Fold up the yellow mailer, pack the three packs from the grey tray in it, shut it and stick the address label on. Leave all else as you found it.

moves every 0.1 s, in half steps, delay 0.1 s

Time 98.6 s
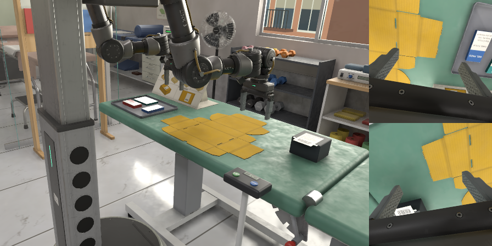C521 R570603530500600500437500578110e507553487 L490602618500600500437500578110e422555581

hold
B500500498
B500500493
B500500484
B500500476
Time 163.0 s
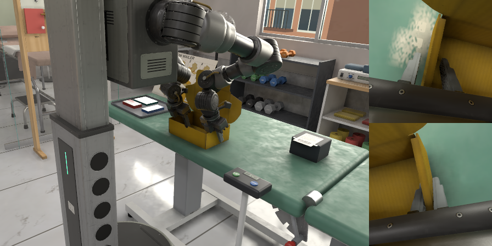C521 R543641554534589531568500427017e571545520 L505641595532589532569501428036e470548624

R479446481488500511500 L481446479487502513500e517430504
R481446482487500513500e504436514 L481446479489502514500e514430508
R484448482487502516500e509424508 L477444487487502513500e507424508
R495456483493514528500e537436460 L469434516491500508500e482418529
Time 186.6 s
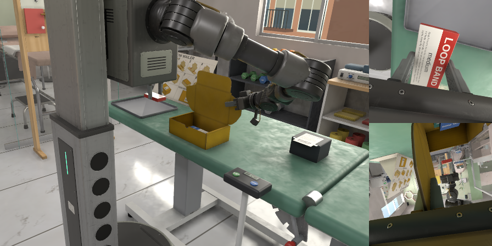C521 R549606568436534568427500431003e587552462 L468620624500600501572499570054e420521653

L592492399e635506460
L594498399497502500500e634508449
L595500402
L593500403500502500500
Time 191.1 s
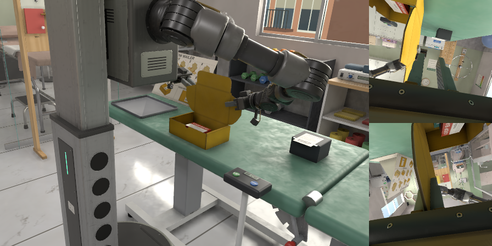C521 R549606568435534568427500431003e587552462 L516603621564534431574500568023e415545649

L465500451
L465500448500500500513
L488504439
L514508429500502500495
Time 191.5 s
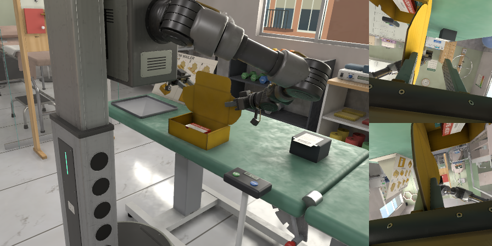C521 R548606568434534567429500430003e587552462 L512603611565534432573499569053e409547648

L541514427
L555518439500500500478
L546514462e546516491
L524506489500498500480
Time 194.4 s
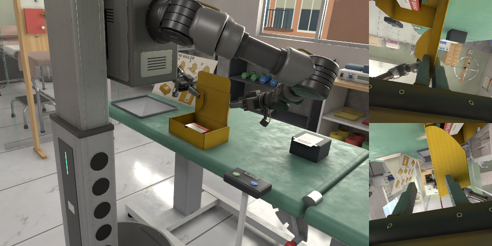C521 R554603561436534569427500432053e588548454 L522606595562533429576500565007e420552646

R441518558500498500479
R467512548
R491508524500500500481
R502506510
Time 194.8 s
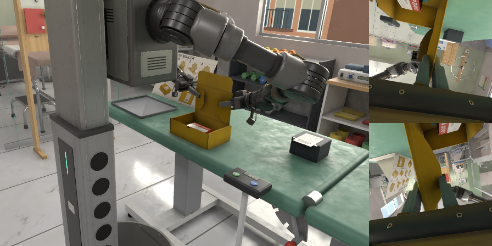C521 R545606570436534569427500431025e587554462 L522606596564533431574500568007e419552646

R501506506500500500482
hold
R496504505
hold
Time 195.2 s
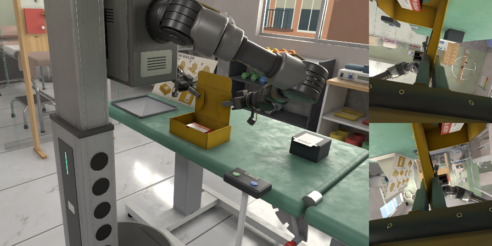C521 R546606571435534568428501431007e586554464 L522606596563533430574500567007e419552646

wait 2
R496504505497504500523
R497504503
hold
R499502502500502500500
R509496492 L500502500502498501500
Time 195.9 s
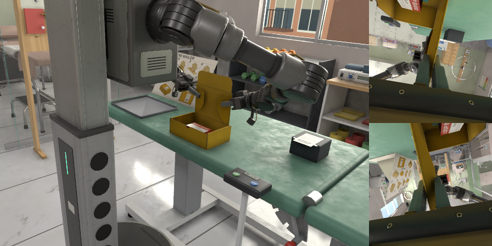C521 R545606571435534568427500431023e586554464 L522606596564533431574500567007e419552646

R533486465e509474466
R559474442498502499500
R573452454497502497500
R569434484495500496496
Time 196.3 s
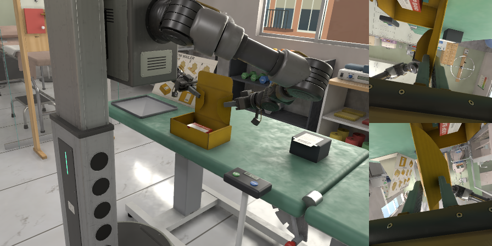C521 R551604565436534569427500432030e588550459 L522606596564534431573500568007e419553646

R550424530486498492500
R528426561479498485489
R487442580475498483500
R453462583475498483492
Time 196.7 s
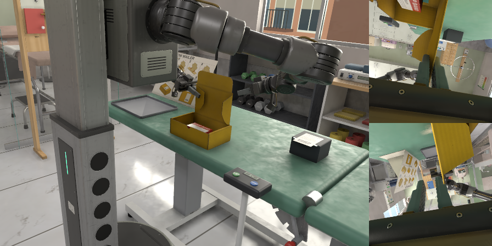C521 R562590568438544565427498432018e592538462 L522606596564534431573499568007e419552646

R431474583473498483500e496452613
R426480582474498481496e487448618
R420486577474500481500e478452623
R414492569475500483495e467458620
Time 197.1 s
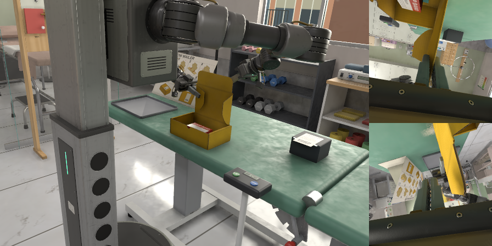C521 R550583585444562555428495431003e591528484 L522606596564534431573500568007e419552646

R406500556475498483500
R406504543477498484500
R436504525483500489500
R475502508494500495500
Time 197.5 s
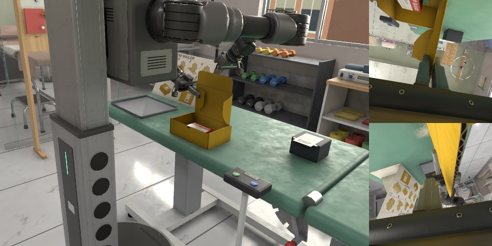C521 R532583597451576542427492432000e583521508 L522606596564534431573500568006e419552646

L501502498
hold
L500502500
R491498492501498498500
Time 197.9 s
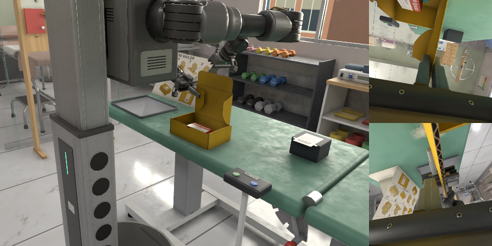C521 R529583598453579540427491432000e581520511 L522606596564534431573500568006e419552646

R477498474505496494500 L500502500
R467500461510494490500
R463508460513496487500
R461520459514498486500e508512483 L500502500501498498500
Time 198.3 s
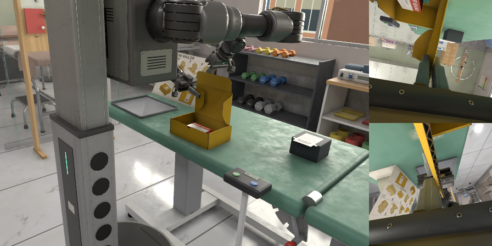C521 R525583594455579542428497430000e583520509 L522606596564534431574499568007e419552646

R458534456514498486500e504518488 L500502500505496494500
R455546454515498484500e503532490 L494504495513496487500
R455554454517498483500e497548495 L490504490519496479500
R458558456514498483500 L486506486523496475500
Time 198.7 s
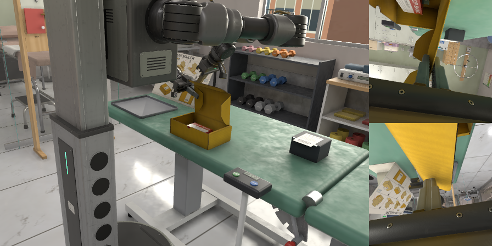C521 R517588587465578552429513431000e584524506 L520606594565534432574491566007e417552646

R463556463513498484500 L486508486524496473500
R468554466513498484500 L484510485524496473500
R474552471510498488500 L484512485524498473500
R474552474508498491500 L486514486524498473500
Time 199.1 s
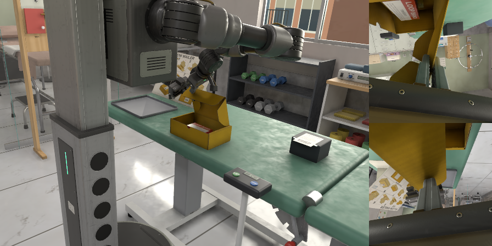C521 R510597579474575561432530433000e583535505 L516608590572533439569465563007e411555645

R478552477506500492500 L486516486524498473500
R481552479506500492500 L486518486527498473500
R484552482505500491500 L486520486527498473500
R484550485505500491500 L487520487526500474500
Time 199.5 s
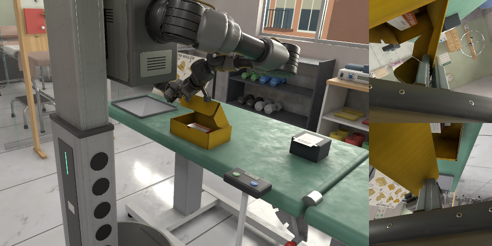C521 R505606574478572566434539435000e580548502 L513611587579529446560440554007e405560643

R486550486506500492500e482570465 L486522486524500473500e488524486
R489550488505500494500e480572455 L486524486525500472500
R490550490505502494500e476574450 L487526487527500473500
R493548492505502494500e475570449 L489524488524500476500
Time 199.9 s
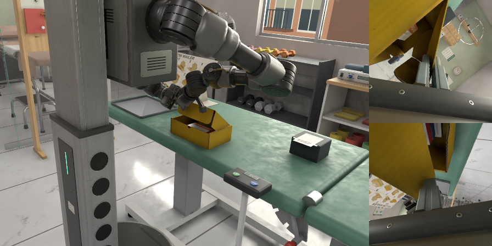C521 R502615571481570568437545437000e577561496 L510615584584523451545420540007e402565640

R495544493505500494500e474562453 L490522490520500478500
R498540496505500494500e477548461 L492520491518500481500
R498536499e480538471 L492518491517502483500
R501528498e485524480 L493514492513502487500
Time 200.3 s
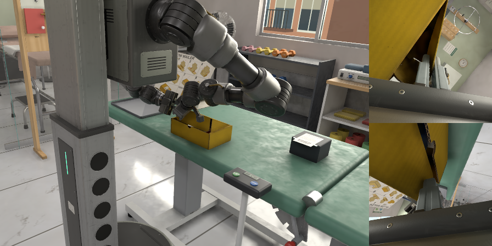C521 R500623569483569571439549438000e572573487 L508620582588517455531408526006e401571636

Re492512491
R503506503 L498502496
hold
L498500496497502500500
hold
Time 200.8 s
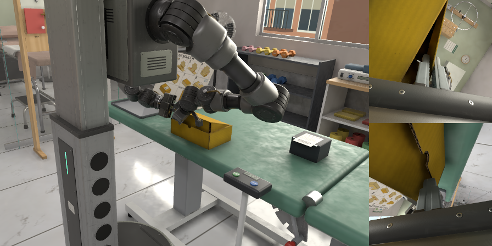C521 R500626569484568571439550439000e570577484 L508622582589514456525405519006e401573635

R502498501
R496480489492502507500
R491456480485500516500
R501432483478500524500
R513430490473500527500e550360584
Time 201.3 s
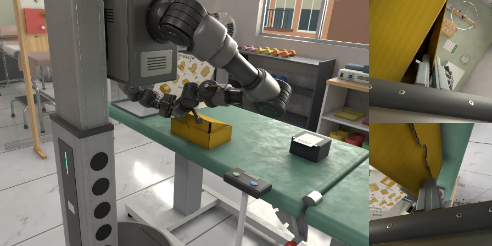C521 R498622566481571568436544437000e573571488 L508622582589514456525405520006e401573635

R533448504469500526500
R546474514467500528500 L498500499499502502512
R551504520469500529500
R543524520473500527500
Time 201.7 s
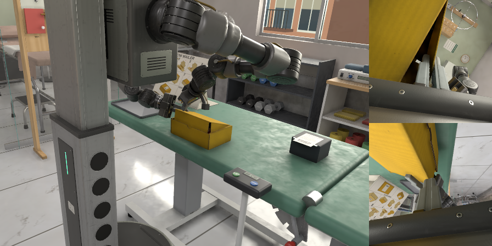C521 R503612566467577554430518431000e582548498 L507622581588514455525405520009e401573635

R527522514483500517500 L499500502
R513512506492500507500 L489498507
L464492520
L439488531
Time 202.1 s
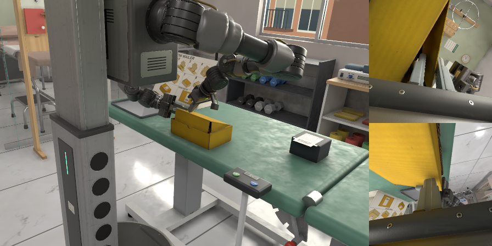C521 R509615569456578544429500430000e583546497 L507622582588514455526406520019e400572635

L426488538
R498506499 L426488538499498502500
R494522495 L453488529494496513500
R491540492 L485488519487492526500
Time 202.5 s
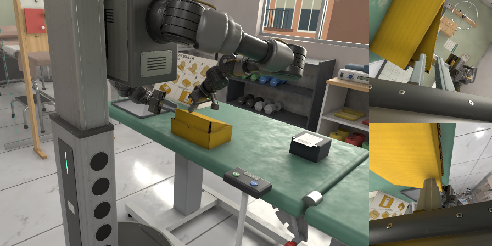C521 R509615569457579544429500430000e583546497 L493620589588515456526406521018e388566637

R491544492 L503488513484490533500
R493540492 L502490510483490537500
R497530495 L500488513483490537500e504458521
R498524499 L500488513484488536500
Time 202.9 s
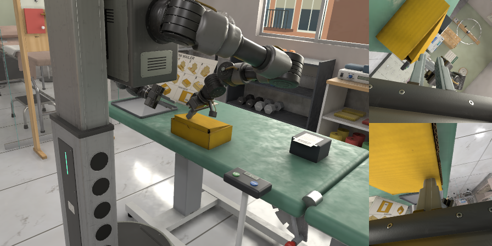C521 R508623568456579544429500429000e582553495 L491617592586529459544416532018e384559640

R500518500 L503488513484488536500
R500514500e497502503 L501490511484490536500
R500510500 L503488513483490537500
R500510500 L501488511484490539500
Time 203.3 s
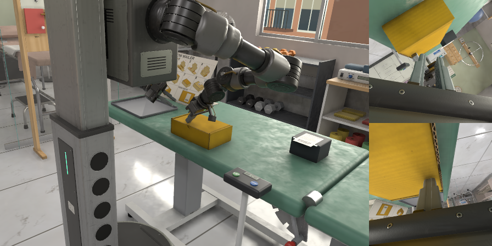C521 R507627568457579544429500430000e581555495 L491615595580545461559434545018e386551644

L501488511483490537500
L503488513483490537500
L502490514483490537500
L502490514485490537500
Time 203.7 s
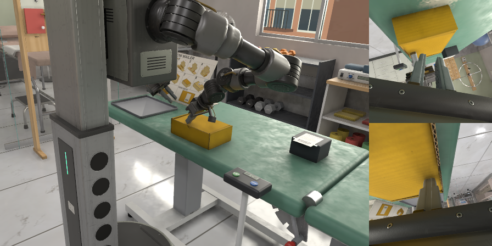C521 R507628568457579544429500430000e581555495 L491613597569560460570457557018e391544647

L503490513484488536500
L503488513483488537500e550462515
L502490514483490537500
L503490513485490534500
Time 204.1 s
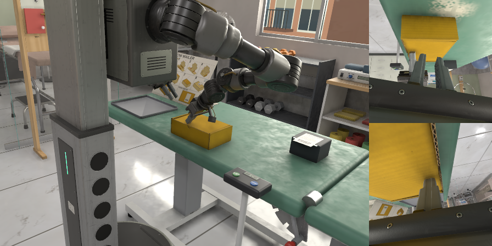C521 R507628568456578544429500430000e581555495 L492610599556571458573483567018e399537651

L502494507490494522500
L500496503497498510500
hold
L500500500
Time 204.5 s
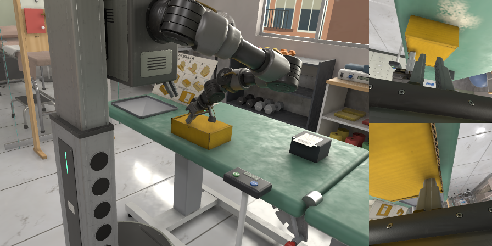C521 R507628568456578544429500430000e581555495 L492609601545577455571500571018e405533652

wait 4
L502500501
hold
hold
hold
R500488500
R505466494
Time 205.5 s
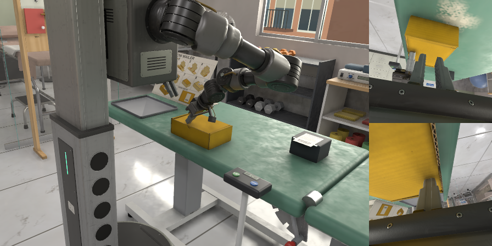C521 R507628567456579544429500430000e581555495 L492609601545577455571500570018e406533652

R529440474505500494500
R557430446512498489500
R582442427521498484500 L500500497
R594466419530496478500e532474343
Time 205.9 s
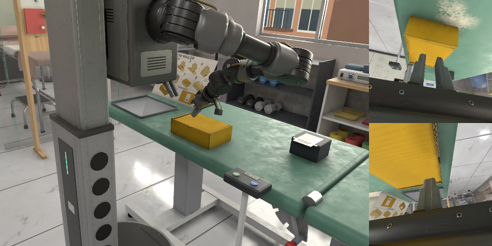C521 R515616561461579548430508429000e586548488 L492609601545577455571500570018e406533652

R599488418533496475500e512492322
R601496419533496475510e494494316
R602500418534496474507
R602500418534496474511 L500500500
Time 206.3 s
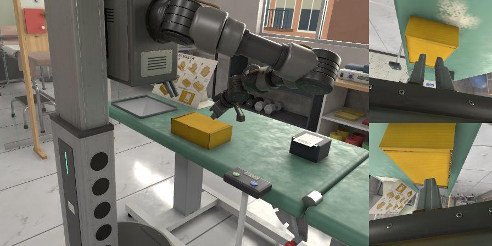C521 R535613544472572564435535432000e589544454 L492609601545577455571500570018e406533652

R604500419534498474500
R607502422534498474507
R609502429534496474500
R614504435534496474506
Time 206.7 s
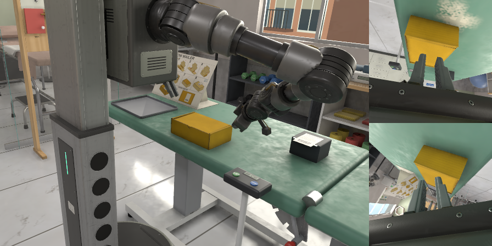C521 R556613528482559579446561442018e581540423 L492609601545577455571500570018e406533652

R616506445534498474500
R621510449534498474507
R622510454534498474500e497512500
R622510457534498474505
